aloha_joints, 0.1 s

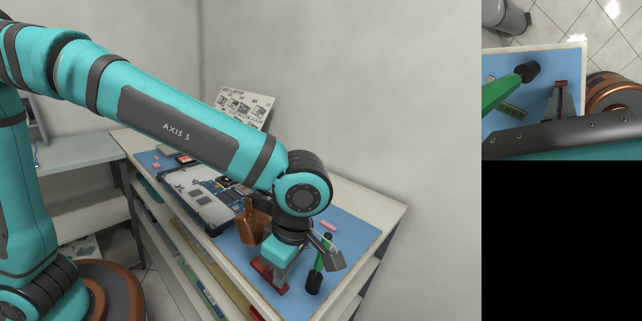R joints 38 6 107 0 68 -149, 557 -389 36, 0 0 -100, -94 -35 0, 5. Camera 328 -593 431, 46 78 -43, 87 -49 5
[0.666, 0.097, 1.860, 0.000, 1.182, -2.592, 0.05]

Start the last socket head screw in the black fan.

[0.652, 0.081, 1.844, 0.000, 1.216, -2.605, 0.00]
